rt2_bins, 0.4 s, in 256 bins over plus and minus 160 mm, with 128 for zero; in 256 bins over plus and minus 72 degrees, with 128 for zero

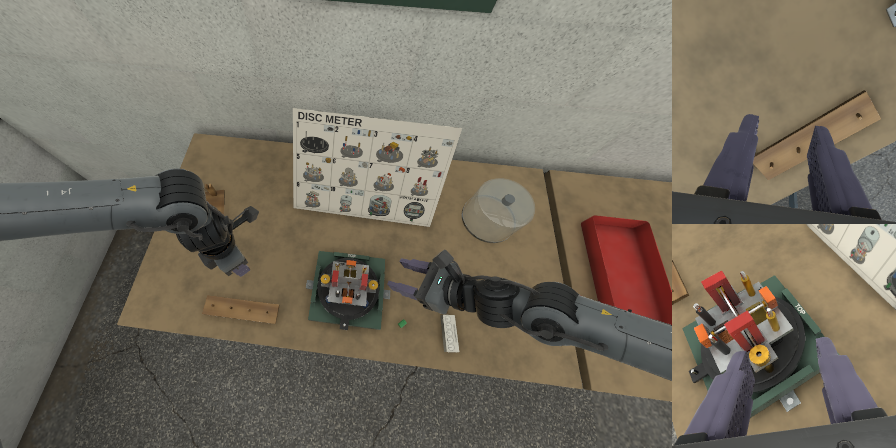R 406 -119 167, 31 69 -65, 91 -42 0, 50. L 395 264 146, 0 0 -100, -71 -71 0, 40. Base. Head 7 66. Camera 219 7 837, 40 5 -91, 12 -99 0

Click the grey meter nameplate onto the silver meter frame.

0 136 61 107 101 142 60 118 128 128 128 128 128 128 146 128 128 128 128 128
